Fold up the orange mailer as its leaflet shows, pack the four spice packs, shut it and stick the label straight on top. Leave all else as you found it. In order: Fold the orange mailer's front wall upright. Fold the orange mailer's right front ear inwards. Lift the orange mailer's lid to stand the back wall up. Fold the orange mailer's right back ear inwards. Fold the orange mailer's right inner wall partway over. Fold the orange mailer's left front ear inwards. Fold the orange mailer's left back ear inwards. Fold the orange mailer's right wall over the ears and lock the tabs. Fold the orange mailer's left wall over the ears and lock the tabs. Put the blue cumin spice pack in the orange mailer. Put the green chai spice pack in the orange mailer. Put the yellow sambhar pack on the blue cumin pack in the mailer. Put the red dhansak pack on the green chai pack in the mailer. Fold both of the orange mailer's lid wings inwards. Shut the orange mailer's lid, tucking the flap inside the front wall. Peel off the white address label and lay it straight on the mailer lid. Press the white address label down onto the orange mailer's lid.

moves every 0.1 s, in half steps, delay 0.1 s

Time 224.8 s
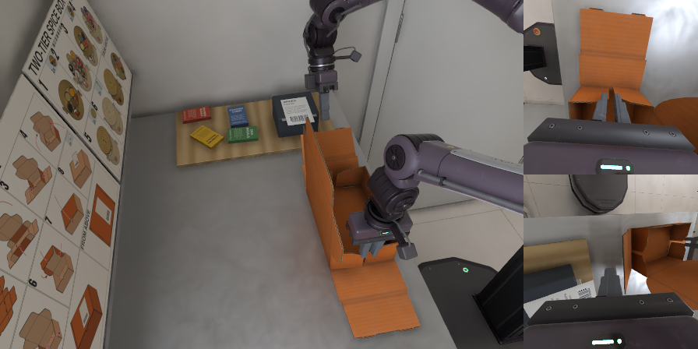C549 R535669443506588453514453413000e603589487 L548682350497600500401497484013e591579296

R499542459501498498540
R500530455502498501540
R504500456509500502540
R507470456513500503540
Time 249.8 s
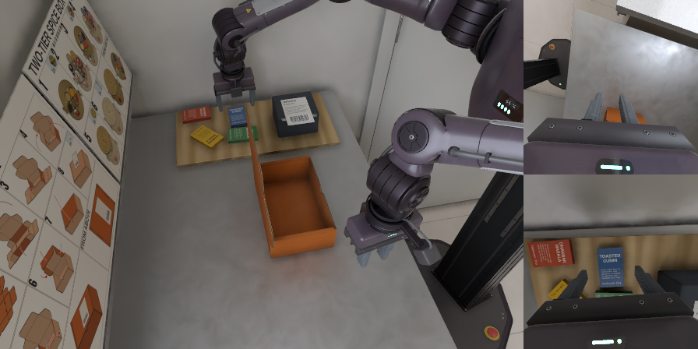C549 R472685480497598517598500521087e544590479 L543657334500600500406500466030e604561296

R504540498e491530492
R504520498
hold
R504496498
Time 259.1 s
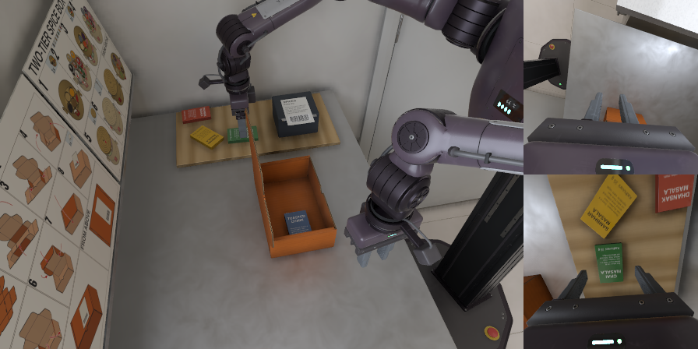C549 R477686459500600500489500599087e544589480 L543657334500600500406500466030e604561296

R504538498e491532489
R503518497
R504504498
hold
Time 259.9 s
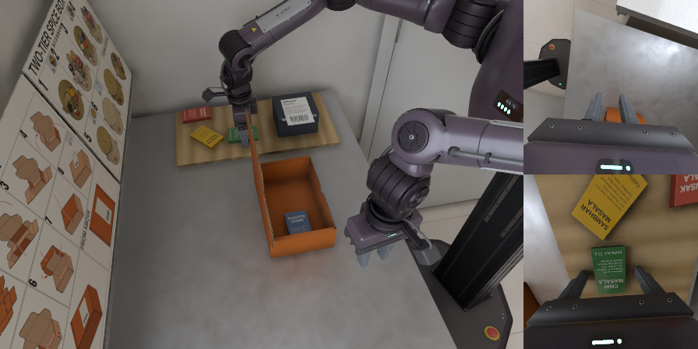C549 R477694459500600500489500599076e543595479 L543657333500600500406500466030e604561296

hold
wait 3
R503498500500500500493
hold
hold
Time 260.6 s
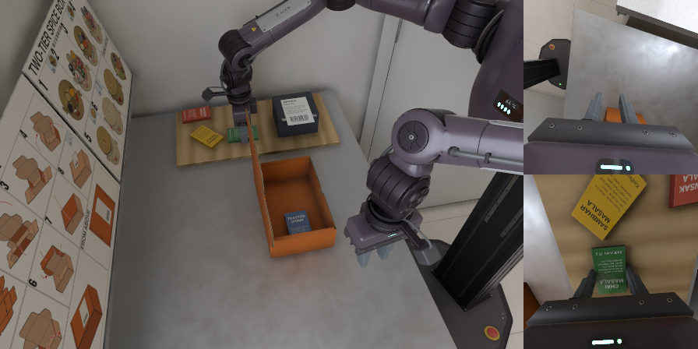C549 R477694459500600500489500599053e543595479 L543657333500600500406500466030e604561296

R504498498500500500504
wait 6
R503470500
R504442498
R505416497500502500500
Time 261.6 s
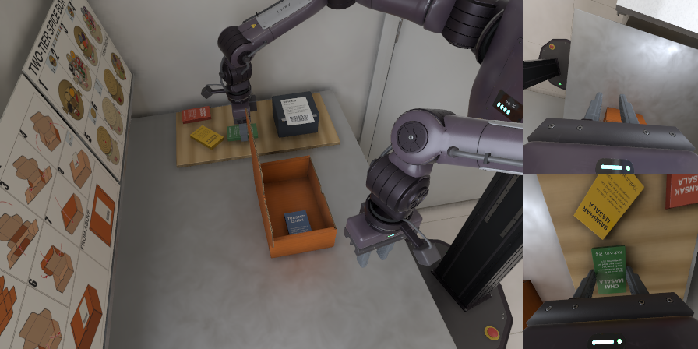C549 R477688459500600500489500599053e544593481 L543657333500600500406500466030e604561296

R512404495500508500500
R528412480500526500500
R547434462501544498500e517474515
R559462451501558498500e517484517
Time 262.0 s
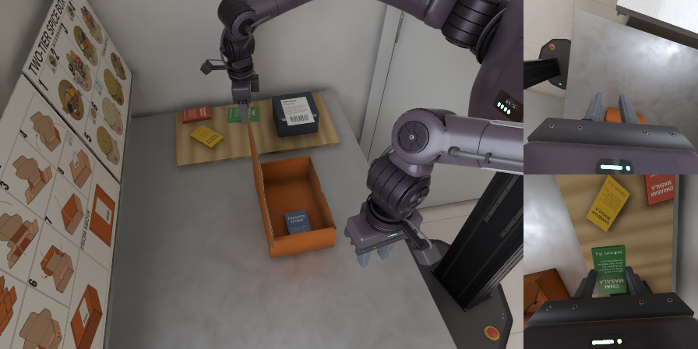C549 R481671456500600500503500600053e548589484 L543657333500600500406500466030e604561296

R567486445500566500500e512496513
R568496440500568500500e511498512
R568498438500568500500e505496504
R562498427498568499500e491490486
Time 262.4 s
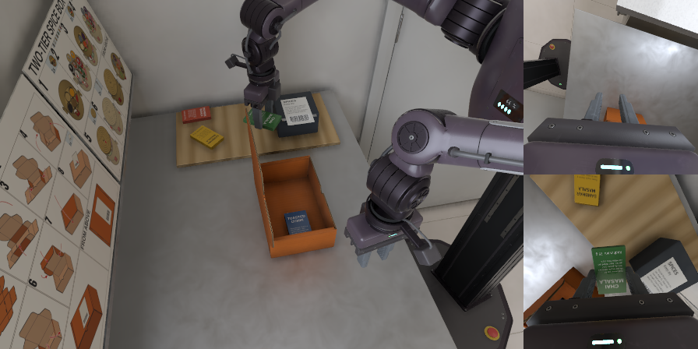C549 R497668441499600500555500583053e552586489 L543657333500600500406500466030e604560296

R556500416498568499500e480490474
R544498405498562499500e469478457
R533500402498556499500e462474443
R523502398500552500500e457480430
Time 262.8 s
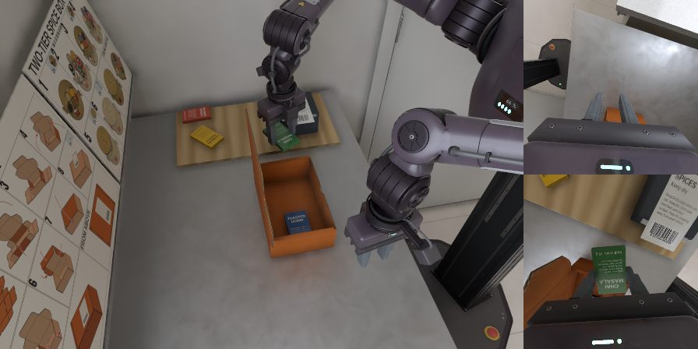C549 R507668422500600500587500549053e547582481 L543657333500600500406500466030e604561296

R518508401500546500500e457490425
R513532416500538500500e462504432
R509558436499528502500e468520443
R503580466499516502500e475534456
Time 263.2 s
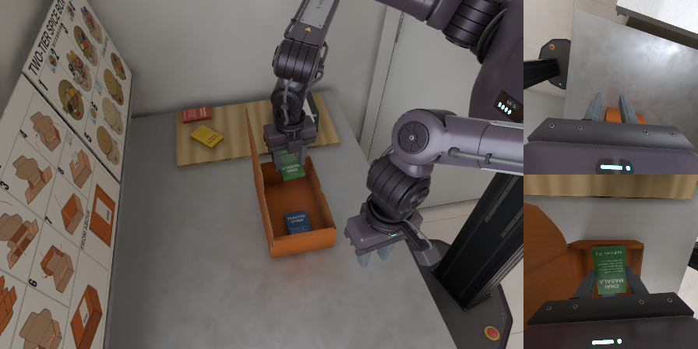C549 R509676403500600501598500521053e538583466 L543657333500600500406500466030e603561296

R499590489e481546473
R499576502
R500554503
R500534500
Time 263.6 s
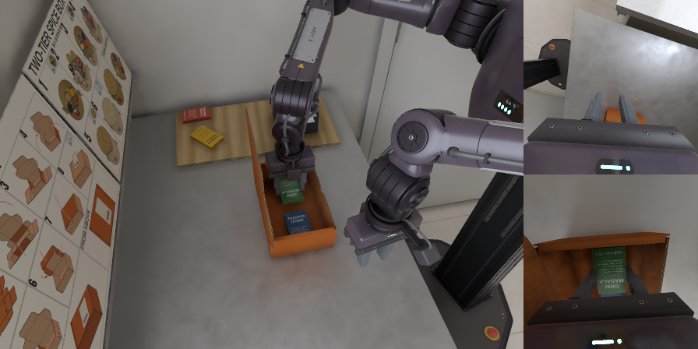C549 R509691402500600500598500519053e536590463 L543657334500600500406500466030e603561296

R503522500500500500517
R503510500
hold
hold
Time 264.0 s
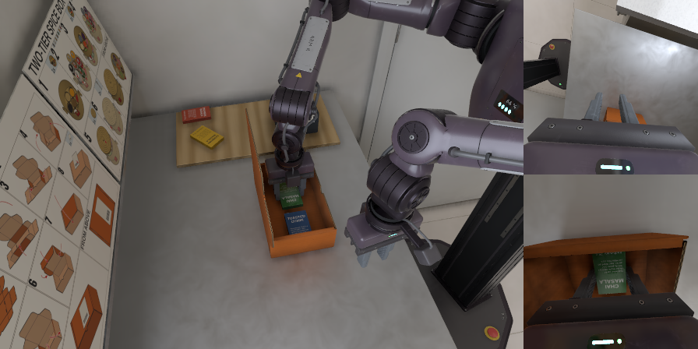C549 R509696401500600500598500519053e535592462 L543657333500600500406500466030e604560296

hold
hold
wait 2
R504470498
R504440498
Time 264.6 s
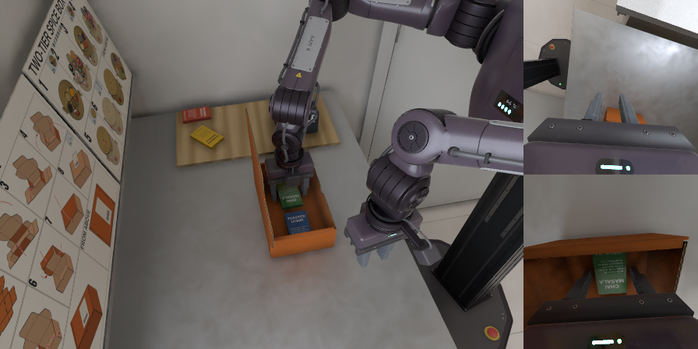C549 R509695402500600500598500519070e536592463 L543657333500600500406500466030e603561296

R506414500
R508404507500498500517e512456513
R505412528503494500500e518446519
R501432557504492501500e525460535
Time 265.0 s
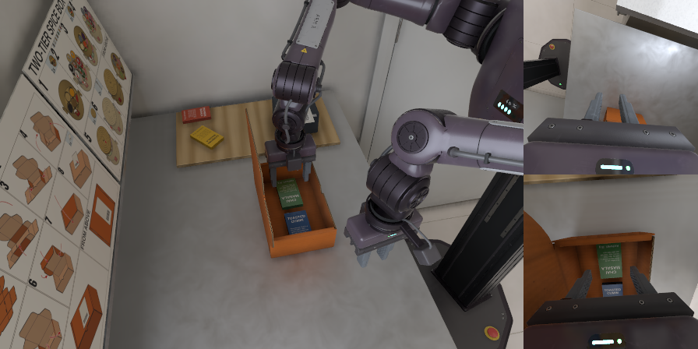C549 R509676403499600500598501520070e539582468 L543657333500600500406500466030e603561296

R497460582504488501500e530484551
R494482601506484500500
R491492607507482501500
R488494604507482504500
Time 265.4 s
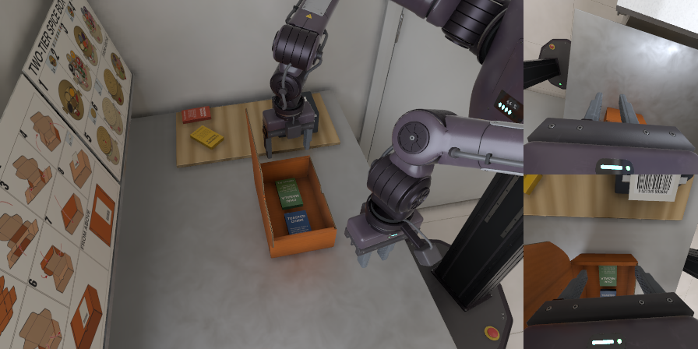C549 R508669419499600503596500529087e545581478 L543657333500600500406500466030e603561296

R477496599507480504500
R458496591510476504500
R435500574510474504500e498498499
R416504556509474505500e483486477
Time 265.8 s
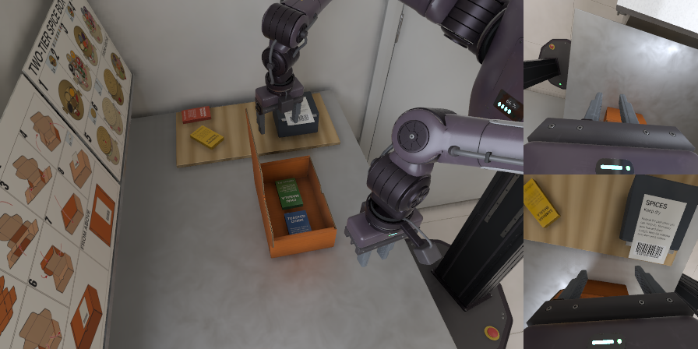C549 R500669443495600508589500546087e552584489 L543657334500600500406500466030e604561296

R403506537509474508500e468488458
R397506524509474508500e460494446
R395506517509474508500
R396506515508474509500
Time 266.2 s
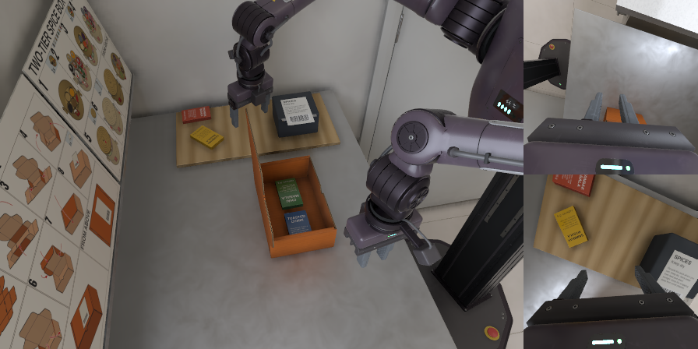C549 R478671452489599513578500563087e545583479 L543657333500600500406500466030e604561296

R396506515508474509500
R399504515506476508500
R417504510505480507500e461532423
R442504505506484505500e470538437
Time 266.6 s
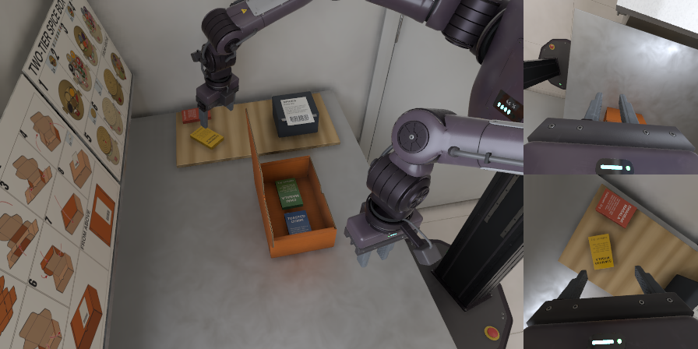C549 R455672456482597515565500576087e537586464 L543657333500600500406500466030e604561296

R472502502e483530461
R494498498500498503500e492514479
hold
hold
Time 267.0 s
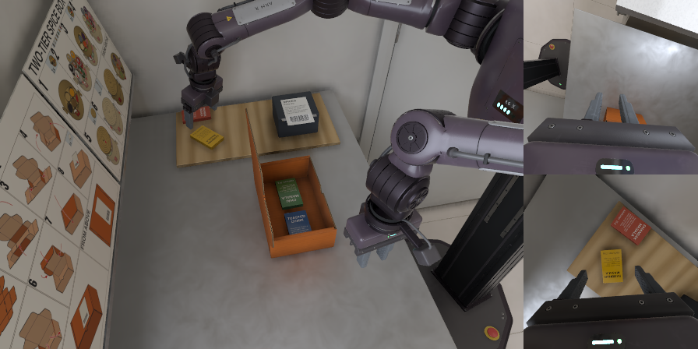C549 R449673456480597516561500579087e535589460 L543657333500600500406500466030e604561296

hold
hold
hold
R505498497
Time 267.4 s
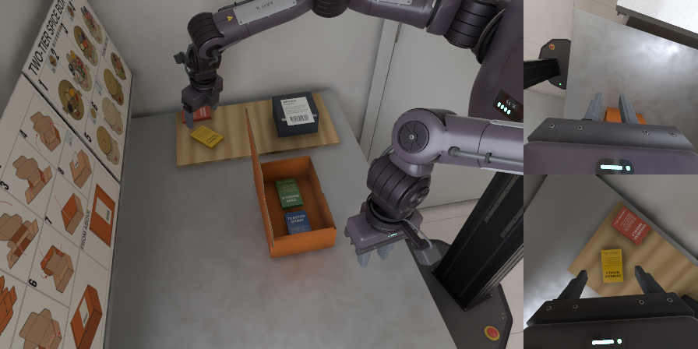C549 R449673456480597516561500579087e535589460 L543657333500600500406500466030e604561296

hold
hold
hold
R507526501
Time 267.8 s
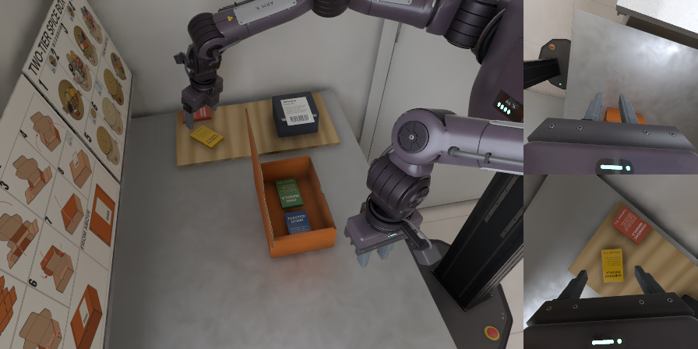C549 R449673456479597516561500579087e535589460 L543657333500600500406500466030e604561296

R510554504
R510570504
R507570501500502500500
R506556500
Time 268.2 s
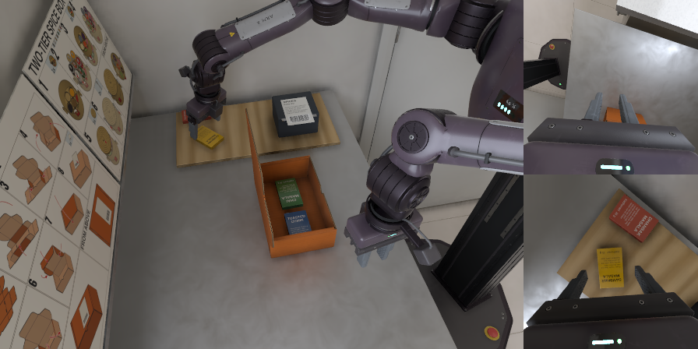C549 R450685457480597516561500579087e535594460 L543657333500600500406500466030e604561296

R507538498
R507518498
hold
hold
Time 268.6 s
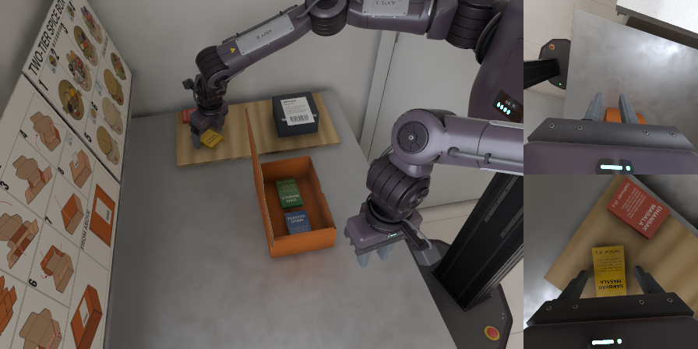C549 R450693457480597516562500579087e534599458 L543657333500600500406500466030e604561296

R504496501500500500461
hold
R504498498
hold
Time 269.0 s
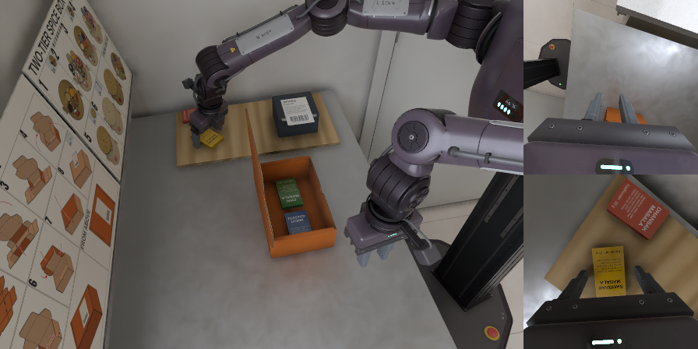C549 R450693457480597516562500579087e534599458 L543657333500600500406500466030e604561296

hold
hold
hold
hold
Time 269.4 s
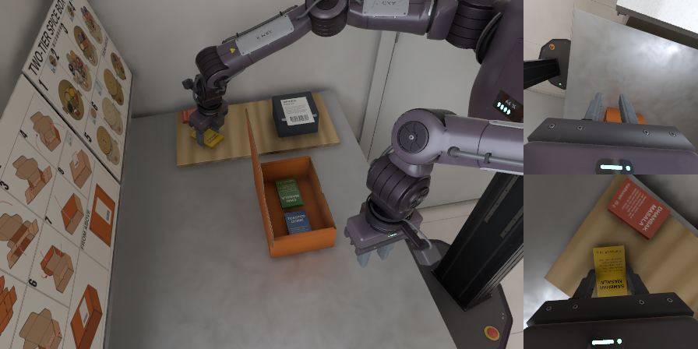C549 R450693457480597516562500579053e534599458 L543657333500600500406500466030e604561296

hold
R506496500500500503493
R506496500500500503504
R506498500500500500500
hold
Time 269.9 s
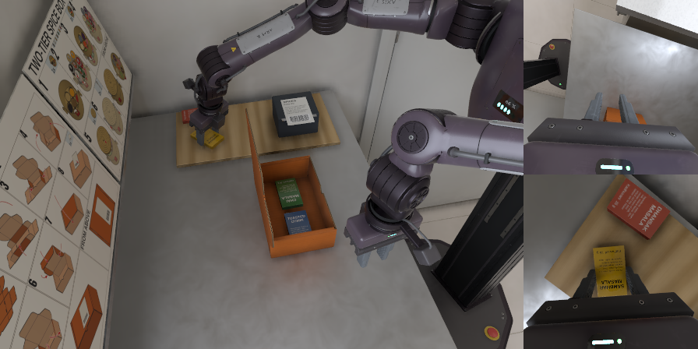C549 R450693457479596516562500579053e534599459 L543657333500600500406500466030e604561296

hold
hold
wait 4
R504496501
hold
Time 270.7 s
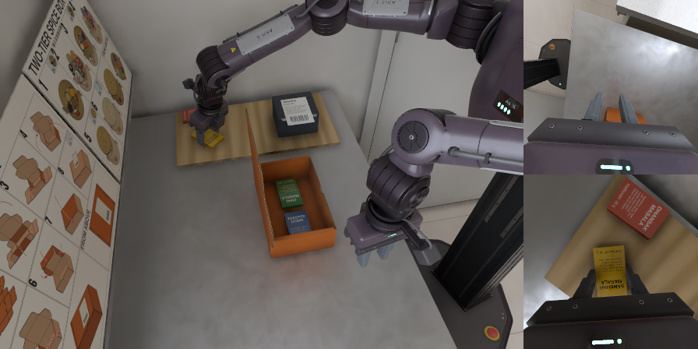C549 R450693457480597516562500579053e534599459 L543657333500600500406500466030e604561296

hold
hold
R506468500
R506438500
R508412499
